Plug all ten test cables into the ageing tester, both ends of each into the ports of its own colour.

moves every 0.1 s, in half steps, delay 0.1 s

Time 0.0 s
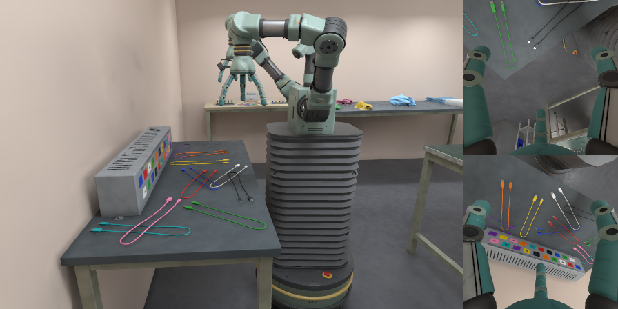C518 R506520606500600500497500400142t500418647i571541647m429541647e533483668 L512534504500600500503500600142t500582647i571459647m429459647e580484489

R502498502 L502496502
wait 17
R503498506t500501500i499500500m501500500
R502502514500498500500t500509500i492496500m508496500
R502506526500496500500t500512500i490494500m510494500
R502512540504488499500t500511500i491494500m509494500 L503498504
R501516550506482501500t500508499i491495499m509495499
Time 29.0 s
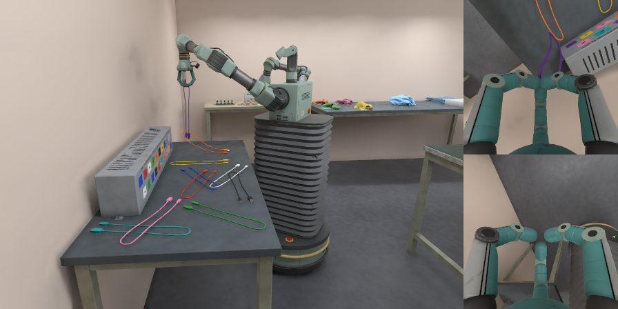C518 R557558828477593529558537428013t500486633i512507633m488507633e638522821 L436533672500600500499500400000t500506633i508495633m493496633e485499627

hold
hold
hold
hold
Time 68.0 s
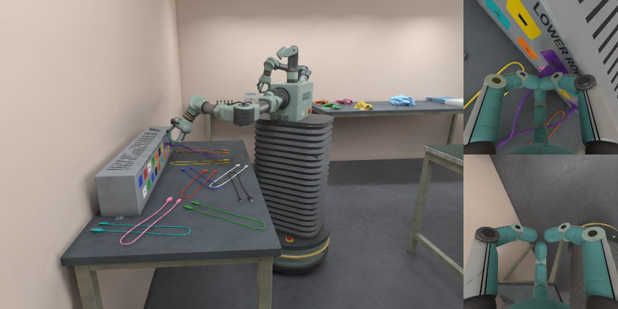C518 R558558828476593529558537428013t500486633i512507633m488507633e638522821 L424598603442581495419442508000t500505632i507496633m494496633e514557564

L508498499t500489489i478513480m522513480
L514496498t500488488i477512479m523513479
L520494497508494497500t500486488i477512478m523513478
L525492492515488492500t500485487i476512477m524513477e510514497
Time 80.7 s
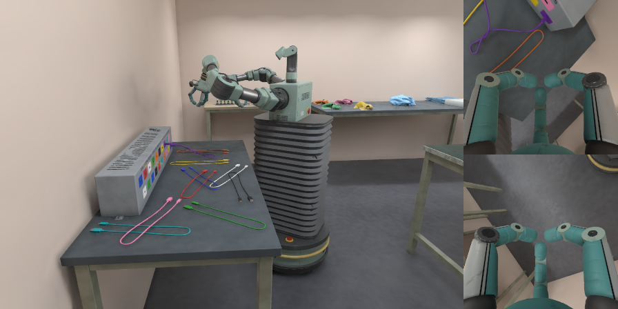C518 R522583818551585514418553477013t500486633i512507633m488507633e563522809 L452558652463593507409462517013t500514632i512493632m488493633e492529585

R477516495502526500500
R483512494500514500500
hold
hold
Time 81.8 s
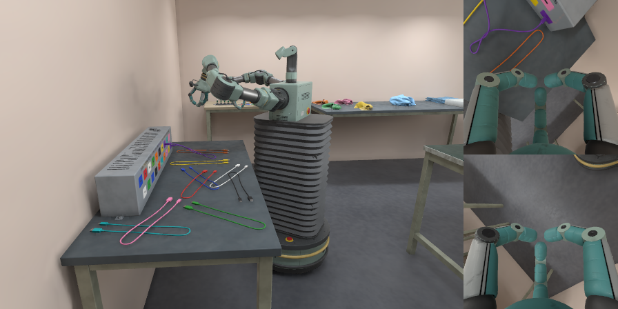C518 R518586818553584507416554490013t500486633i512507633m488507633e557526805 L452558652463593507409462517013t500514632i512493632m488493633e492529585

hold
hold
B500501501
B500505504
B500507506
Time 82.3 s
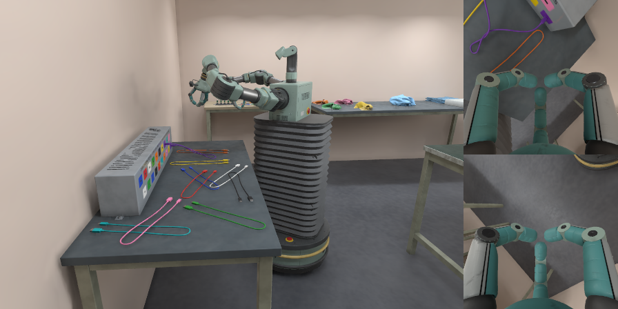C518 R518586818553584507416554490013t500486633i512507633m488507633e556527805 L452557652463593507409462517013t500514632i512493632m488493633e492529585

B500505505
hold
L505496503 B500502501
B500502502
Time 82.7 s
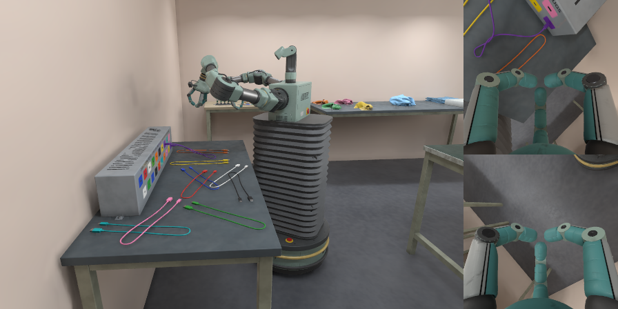C518 R515586814553584508417554489013t500486633i512507633m488507633e554527803 L451558648463593507409462516013t500514632i512493632m488493633e493529582

B500503503
B500504504
B500506505
B500506506
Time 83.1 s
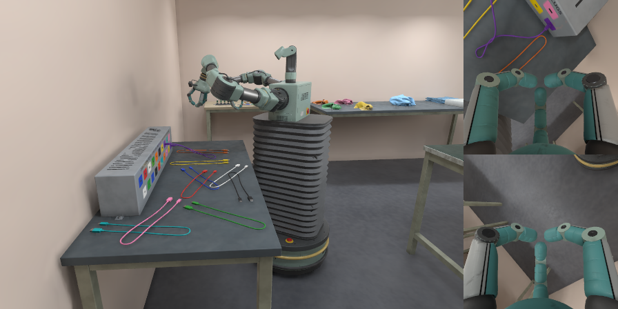C518 R514586813553584508417554488013t500486633i512507633m488507633e553527801 L451557646463593506409462515013t500514632i512493632m488493633e493529580

B500507506
B500508507
B500509508
B500509509
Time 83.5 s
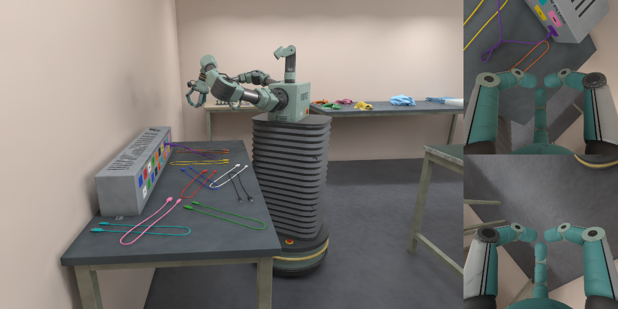C518 R509586809553584509417554486013t500486633i512507633m488507633e549527798 L450558641463593506408462513013t500514632i512493632m488493633e493529576

B500509509
B500510509
B500511509
B500511510
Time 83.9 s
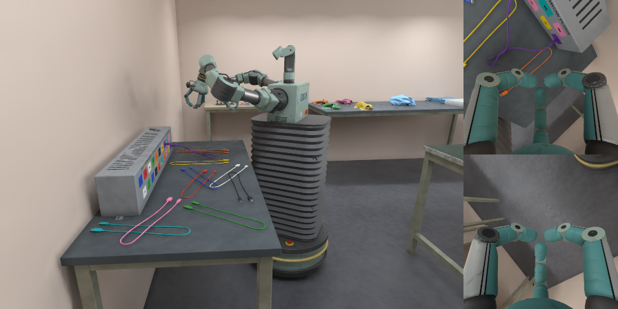C518 R504586803553584510417554484013t500486633i512507633m488507633e544527794 L450558633463593505408462511013t500514632i512493632m488493633e494529570

B500511510
B500511510
B500511510
B499511511
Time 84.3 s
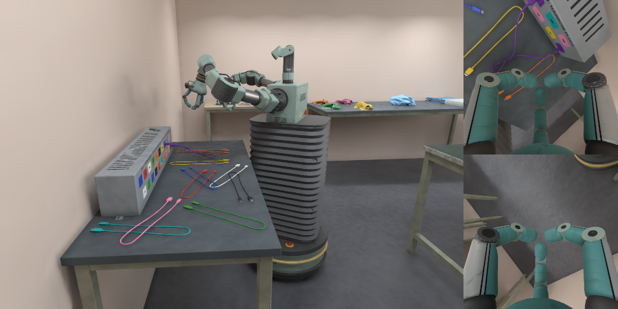C518 R498586796552584512418554482013t500486633i512507633m488507633e539527788 L449558625463593504408462508013t500514632i512493632m488493633e495529563

B499511511
B500511510
B500511509
B500511509
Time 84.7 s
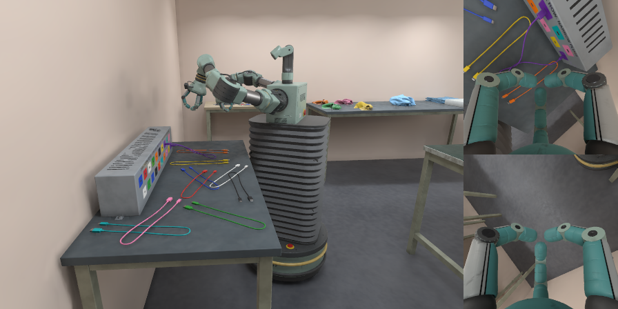C518 R492586788552584513418554479013t500486633i512507633m488507633e532527781 L448558616462593503408462505013t500514632i512493632m488493633e497529554

B500510509
B500509509
B500509509
B500508508
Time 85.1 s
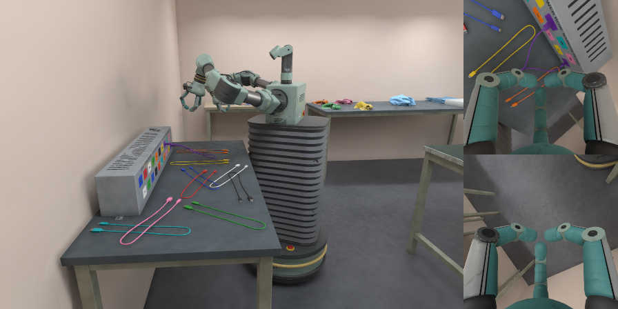C518 R488586783552584515419554477013t500486633i512507633m488507633e529527777 L448558609462593502407462503013t500514632i512493632m488493633e498529550

B500508507
B500507506
B500506505
B500505504
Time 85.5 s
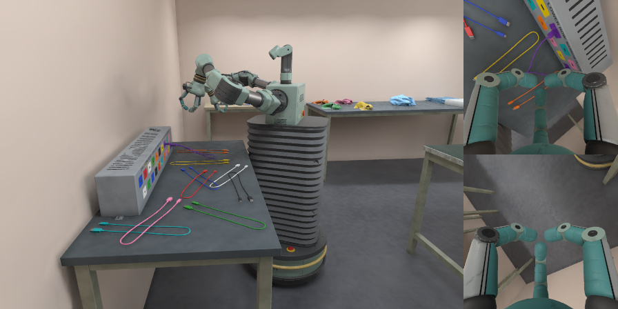C518 R485586778551584516419554476013t500486633i512507633m488507633e525527773 L448558604462593501407462501013t500514632i512493632m488493633e499529545

B500504504
B500503503
hold
B500501501
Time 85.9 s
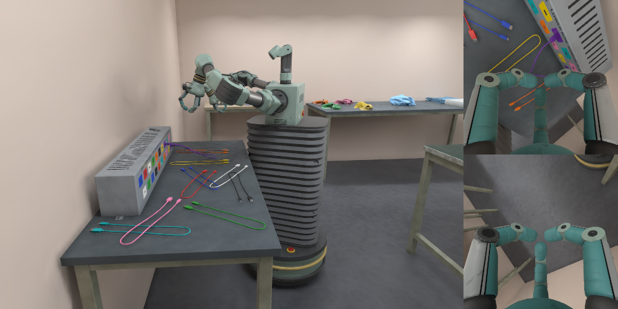C518 R483586776551584516420554475013t500486633i512507633m488507633e523527771 L448558601462593501407462500013t500514632i512493632m488493633e500529542

hold
hold
hold
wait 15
B498503503
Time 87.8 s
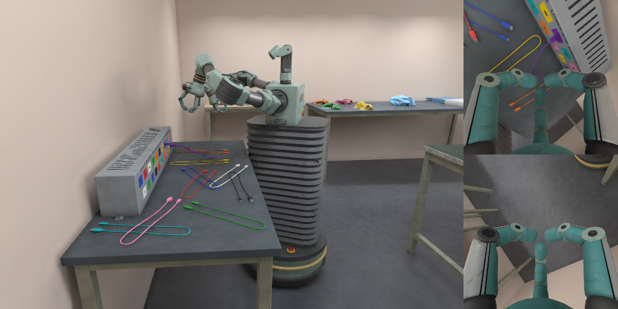C518 R483586776551584516420554475013t500486633i512507633m488507633e523527770 L448558601462593501407462500013t500514632i512493632m488493633e500529542

B490511512
B480522526
B470533538
B463541546
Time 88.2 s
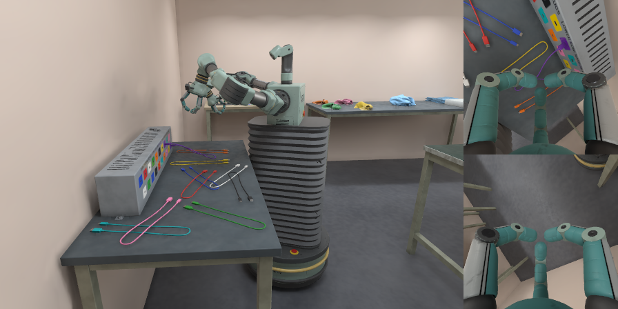C518 R479587761550584519421554469013t500486633i512507633m488507633e520526757 L456557584463593497407462495013t500514632i512493632m488493633e512529527

B460544550
B461543550
B465538545
B472530535
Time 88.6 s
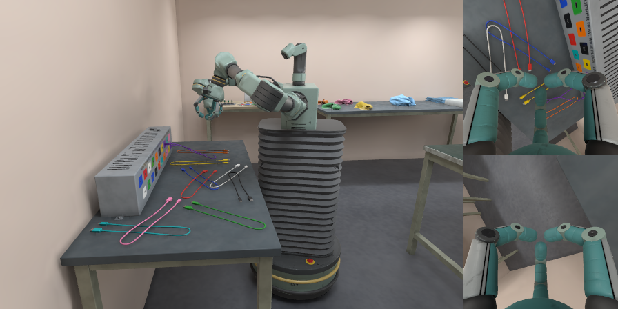C518 R477585721547584527426554459013t500486633i512507633m488507633e517526725 L478558542463593493409462481013t500514632i512493632m488493633e540529497

B482519523
B493509511
B499508509
B501517517
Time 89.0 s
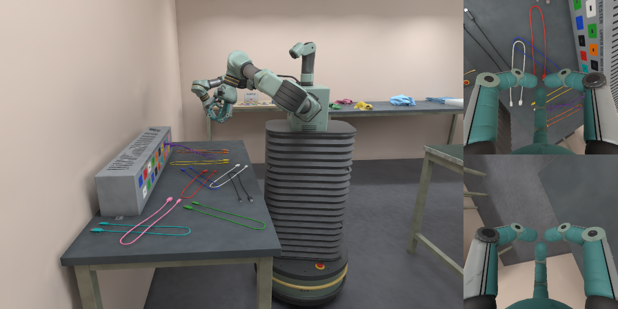C518 R476586710545584528428553455013t500486633i512507633m488507633e516527714 L486557532463593491410462477013t500514632i512493632m488493633e550528488

B500531529
B499544540
B498553549
B498559555
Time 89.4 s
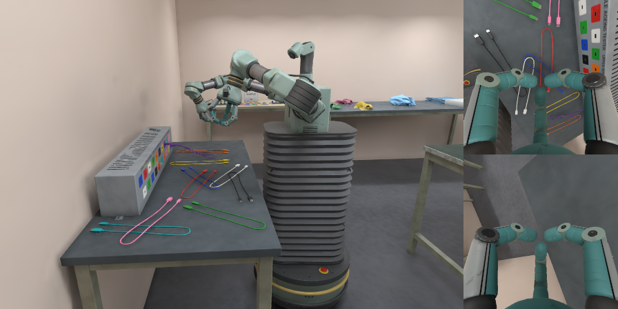C518 R467586686543584532433554449013t500486633i512507633m488507633e509526698 L493557510465593487413462470013t500514632i512493632m488493633e559529474

B498562557
B498561557
B497557555
B498552550
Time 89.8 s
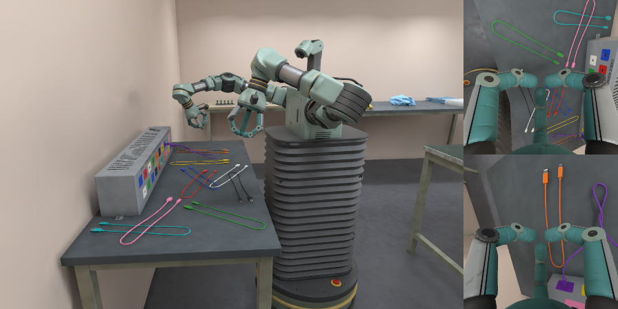C518 R457586631536584540443554438013t500486633i512507633m488507633e495526647 L515558462467593482420463454013t500514632i512493632m488493633e589529438

B498544542
B499534532
B499521520
B501510509
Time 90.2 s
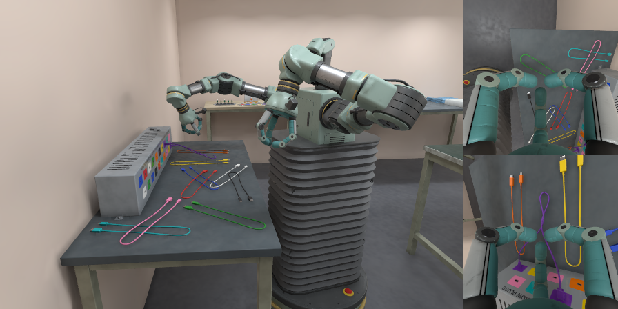C518 R457586602532584544449554433013t500486633i512507633m488507633e492527622 L531558439469593479425462446013t500514632i512493632m488493633e606528423

B504508509
B509517519
B514531534
B519543546
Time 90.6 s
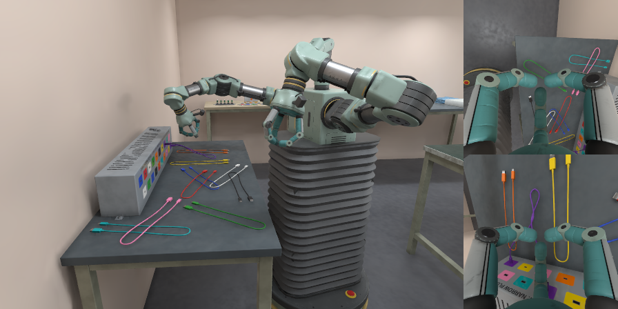C518 R454587595531585543452553430013t500486633i512507633m488507633e490527616 L534556436470592476426462444013t500514632i512493632m488493633e609528420

B522553555
B524558561
B524560563
B524558562
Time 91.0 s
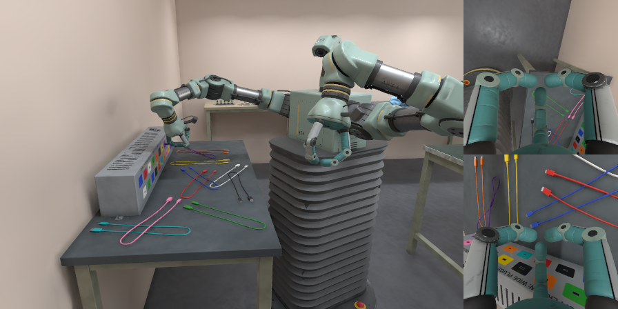C518 R450586543523584549464554424013t500486633i512507633m488507633e482527575 L554558398474593473437463432013t500514632i512493632m488493633e630529400

B522554557
B519546549
B515536539
B510523526
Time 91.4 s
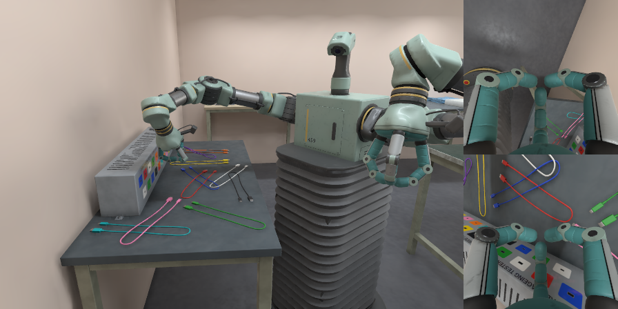C518 R454586492514584552477554419013t500486633i512507633m488507633e480526525 L582558368479593469449463422013t500514632i512493632m488493633e659529380

B505511512
hold
hold
hold
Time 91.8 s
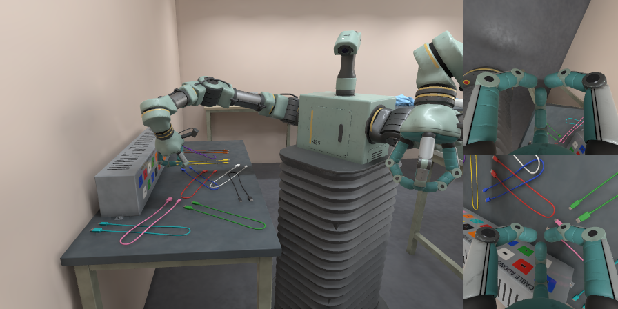C518 R455586488513584552479554418013t500486633i512507633m488507633e481526519 L585557366480593468451462422013t500514632i512493632m488493633e662528378

hold
hold
hold
hold
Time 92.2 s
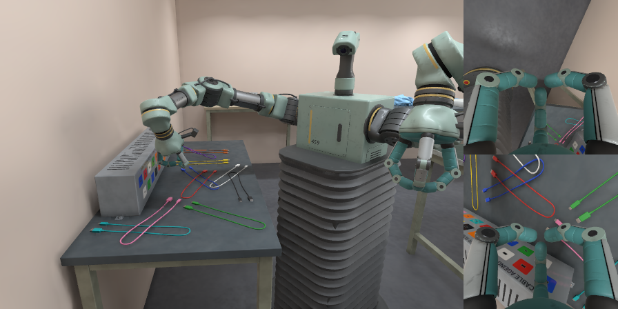C518 R455586487513584552479554418013t500486633i512507633m488507633e481527519 L585558365480593469451463421013t500514632i512493632m488493633e662529378

hold
R503512506491494505500t500497500i503502500m497502500
R506528503483488510500t500488501i510506500m490506500 L500498502
R508548503476484513500t500482501i516509501m484509501
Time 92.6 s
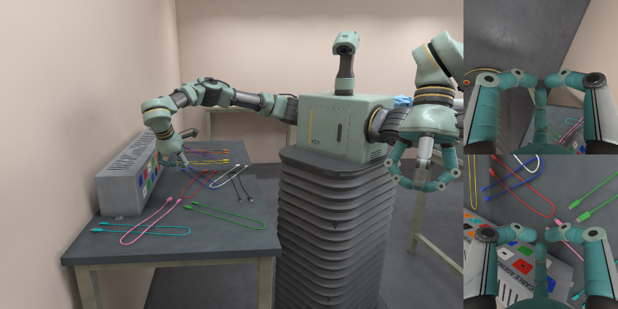C518 R455588487510587549480550416019t500482633i515509633m485509633e479528522 L585558365480593468451462422013t500514632i512493632m488493633e662529378

R508560503474484516500
R510572503474484514500
R510582501472482514500
R510586501471482512500
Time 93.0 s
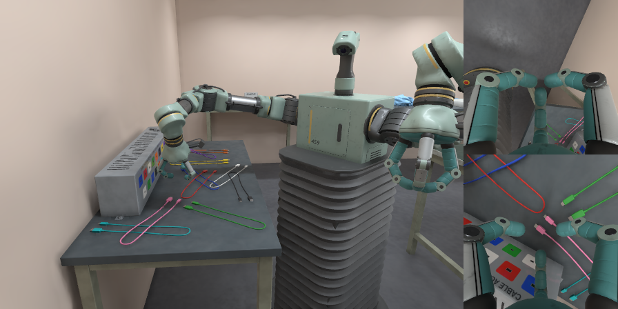C518 R456600487498593536485535408049t500467634i528516634m472516634e475537534 L585558365480593468451462422013t500514632i512493632m488493633e662529378

R510584503471482512500
R510578503471484512500
R508568503471484512500
R506558503475486510500
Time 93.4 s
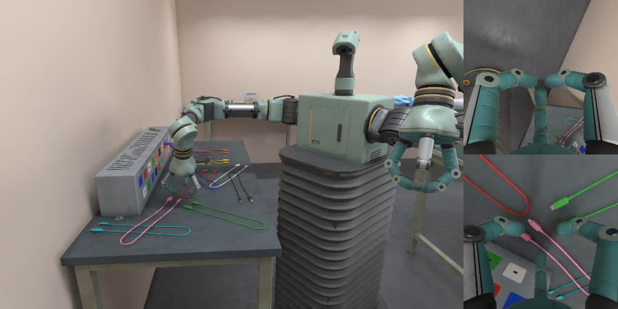C518 R457613486489597521492521402050t500467634i529516634m471517634e473547542 L585558365480593468451462422013t500514632i512493632m488493633e662529378

R505546503481488507500
R505536503488492504500
R502526502
R500518502
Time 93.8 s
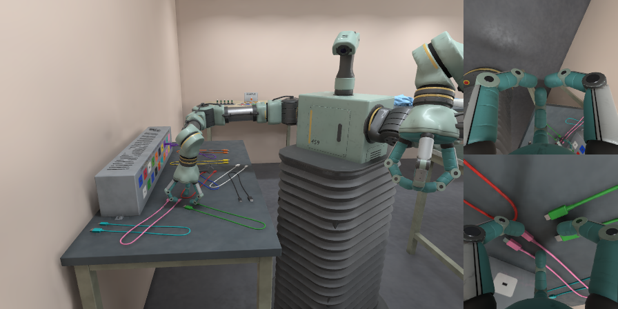C518 R458622486484598510498510400050t500467634i529516634m471517634e473555550 L585558365480593468451462422013t500514632i512493632m488493633e662529378

R500512502
R497504494
R492500489
R490500483
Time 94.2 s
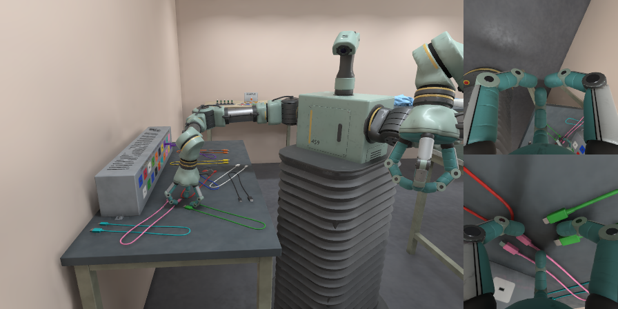C518 R457623485484598510498510400050t500467634i529516633m471517634e473557549 L585558365480593468451462422013t500514632i512493632m488493633e662529378

R487500480i500501501
R487500480
R487498480i500502501
R487498482
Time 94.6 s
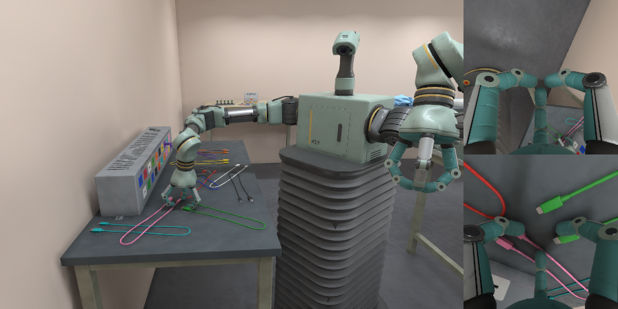C518 R455623482484598510498510400049t500467634i528515633m471517634e473557546 L585558365480593468451462422013t500514632i512493632m488493633e662529378

R489498481
R492500487i501503501
R497498494i501503502
R500488502
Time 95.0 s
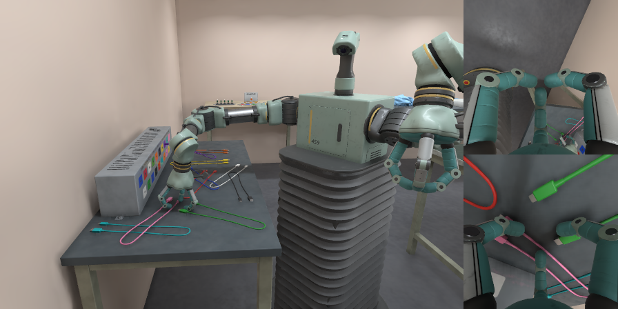C518 R454623479484598510498510400049t500467634i528516633m471517634e473557543 L585558365480593468451462422013t500514632i512493632m488493633e662529378

R503478508502502500500t500504499i497499500m504498499
R501470508512506496500t500512499i491494499m511494499
R497468508521510491500m510494499
R489472512531514488500i492494499m510494500
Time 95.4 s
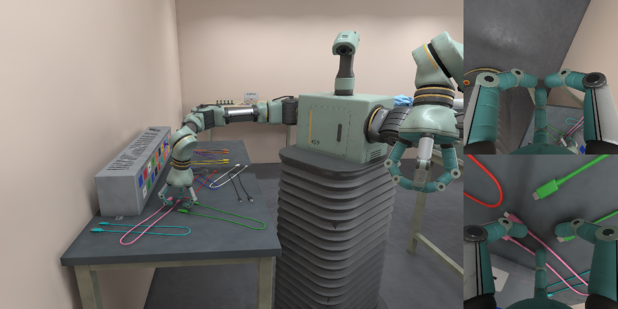C518 R454620480485598513497513401037t500474633i523514634m477513633e473555542 L585558365480593468451462422013t500514632i512493632m488493633e662529378

R482476519534516485500t500506499i493496499m505497499
R479482523534516485500t500504500m505497500
R479486525534516483500i495497500m505497500
R481490523532516483500t500502500m504498500
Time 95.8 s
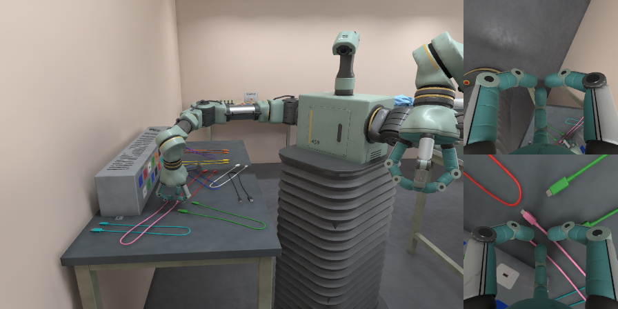C518 R451617483496594533490533406020t500482632i516509633m484509633e474549531 L585558365480593468451462422013t500514632i512493632m488493633e662529378

R485492520530516484500t500503500
R491494511521510489500t500505497i493496495m507496495
R497496506511506494500t500502500i499499500m500500499
Rt500504498i494496496m506497496
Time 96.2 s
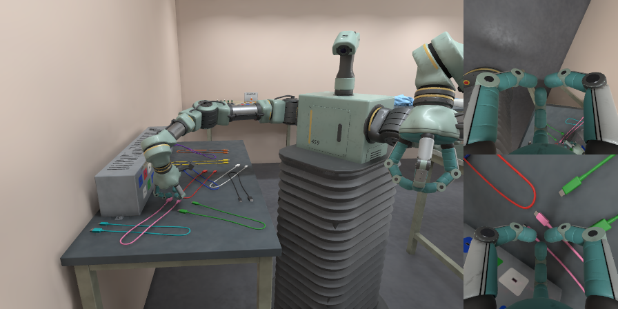C518 R449616486508587548486549414008t500486631i510506631m490506630e478548518 L585558365480593468451462422013t500514632i512493632m488493633e662529378

Rt500500501i502501502m497502502
hold
hold
Rt500499501
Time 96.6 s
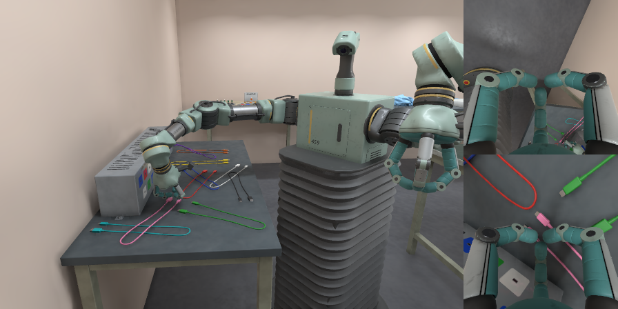C518 R449615486508587548486549414010t500486632i511506632m489507632e478548518 L585558365480593468451462422013t500514632i512493632m488493633e662529378

hold
R502498502
hold
R502498502
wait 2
R507510509500504500500
R512522514500510500500
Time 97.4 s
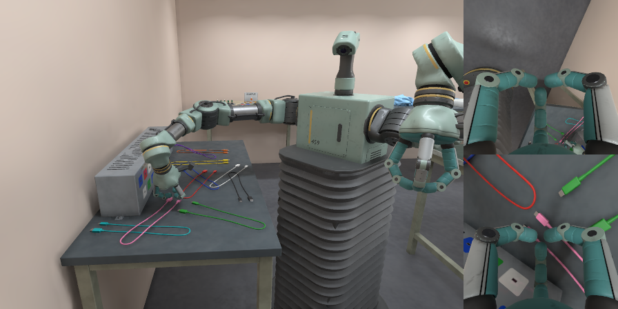C518 R449616486508587548486549414012t500486632i512507632m488507632e478548518 L585558365480593468451462422013t500514632i512493632m488493633e662529378

R514534516500512500500
R512536512500512500500 L501496504
R507532509
R505526505t500504500i497498500m503498500
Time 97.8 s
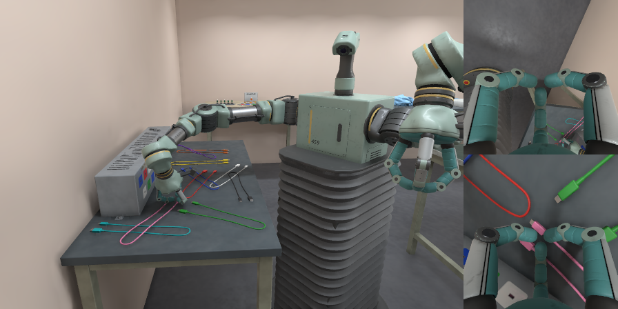C518 R451622488511587548480549415012t500486632i512507632m488507632e477552520 L585558365480593468451462422013t500514632i512493632m488493633e662529378

R503516504t500505500i496498500m504498500
R500510502t500505500i496498500m504497500
R500506500t500505500i496498500m504498500
R500506500t500505500i496498500m502500500
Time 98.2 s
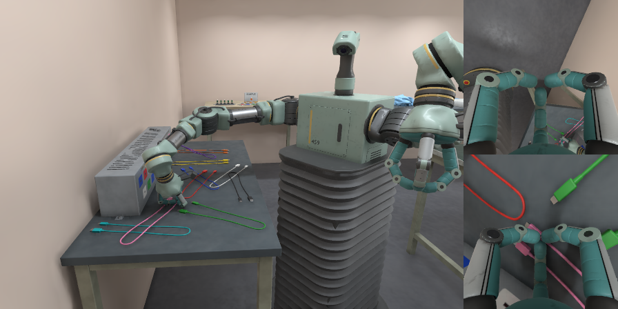C518 R451624488511587548479549415004t500490633i509504632m490505632e477554520 L585558365480593468451462422013t500514632i512493632m488493633e662529378

R500508500i500501500m500501500
Rt500505500
Rt500503497i494497495m506497496
Rt500509493i484491487m515491488
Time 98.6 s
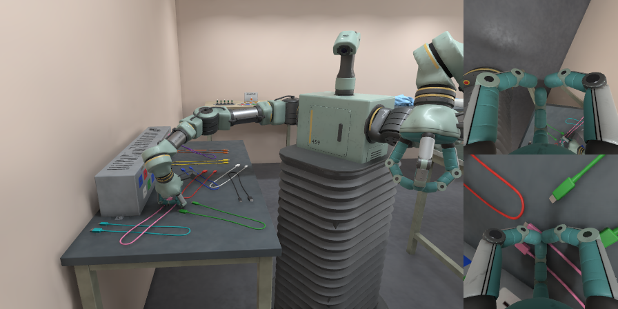C518 R451624487512587548479549415001t500494632i508504632m491504632e478554518 L585558365480593468451462422013t500514632i512493632m488493633e662529378

Rt500515487i477488478m522488479
Rt500517486i477488476m523488477
R503502506i477488477
R503498506m522489478
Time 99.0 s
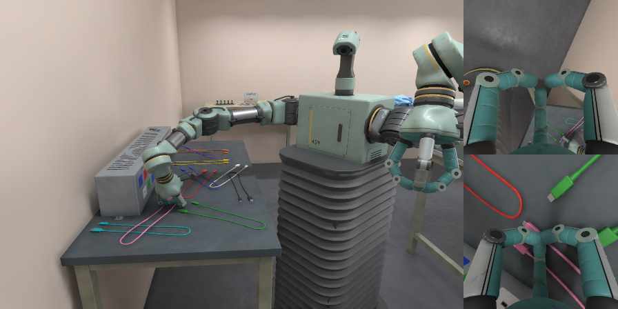C518 R451624487511587547479549415000t500494631i507502631m493502631e478554518 L585558365480593468451462422013t500514632i512493632m488493633e662529378

hold
R503496506i476488476
R501494506500500500500m523489478
R501492506
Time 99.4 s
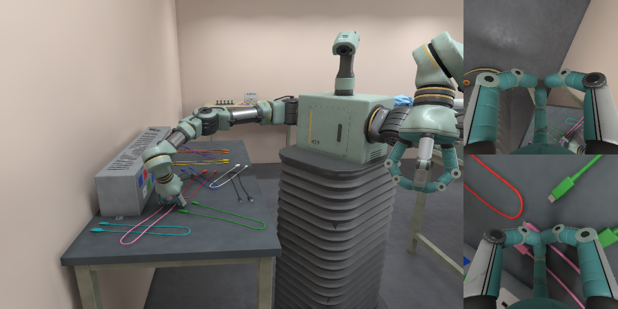C518 R451624487512587548479549415000t500494631i507502631m493502631e478554519 L585558365480593468451462422013t500514632i512493632m488493633e662529378

R501490504
R502488502
R502482502t500517486m523488477
R503476504
